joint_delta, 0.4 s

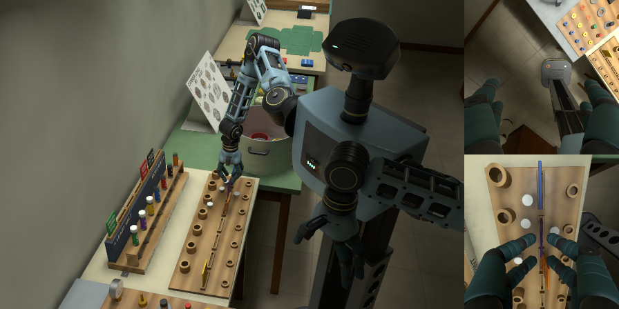R joints 55 124 -127 119 -112 22 49, 59 -499 115, 0 0 -100, -69 73 0, 13, tips 19 -15 131, 19 15 131, -19 15 131, -19 -15 131. L joints 146 59 -114 120 -54 98 -32, 350 215 526, 0 0 -100, 0 -100 0, 112, tips 19 66 131, 19 -66 131, -19 -66 131, -19 66 131. Torso joints 869. Base. Camera 853 563 1189, -49 -64 -59, -81 59 2

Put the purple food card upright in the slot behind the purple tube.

R522473472477477493527501t500500500i500500500m500500500r500500500 L500499500499500500500500 B500500500
